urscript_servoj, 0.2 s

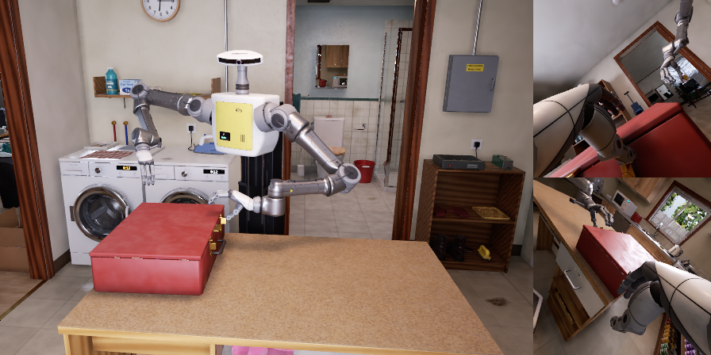R joints 30 100 -73 144 31 -13 32, 394 -283 188, 7 11 -99, 57 81 14, 44, tips 14 21 134, 25 81 135, 6 81 135, -11 82 132. L joints -9 53 -16 125 136 -25 -88, 441 168 155, 42 -70 -58, -30 49 -82, 75, tips 11 -5 134, 25 -97 135, 6 -97 135, -12 -97 132. Torso joints 805. Base. Camera 1660 1205 729, -80 -53 -27, -55 83 1
servoj([0.5225, 1.7536, -1.2780, 2.5208, 0.5468, -0.2247, 0.5598]) # right
rq_move(147) # right
set_thumb([0.014, 0.021, 0.134]) # right
set_index([0.025, 0.081, 0.135]) # right
set_middle([0.006, 0.081, 0.135]) # right
set_ring([-0.011, 0.082, 0.132]) # right
servoj([-0.1601, 0.9328, -0.2807, 2.1896, 2.3710, -0.4305, -1.5384]) # left
rq_move(70) # left
set_thumb([0.011, -0.005, 0.134]) # left
set_index([0.025, -0.097, 0.135]) # left
set_middle([0.006, -0.097, 0.135]) # left
set_ring([-0.012, -0.097, 0.132]) # left
set_torso([0.805])
set_base([0.000, 0.000, 0.0000])

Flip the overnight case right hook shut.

set_index([0.025, 0.080, 0.135]) # right
servoj([-0.1553, 0.9354, -0.2809, 2.1888, 2.3703, -0.4306, -1.5352]) # left
rq_move(72) # left
set_thumb([0.011, -0.007, 0.134]) # left
set_base([0.000, 0.000, -0.0004])
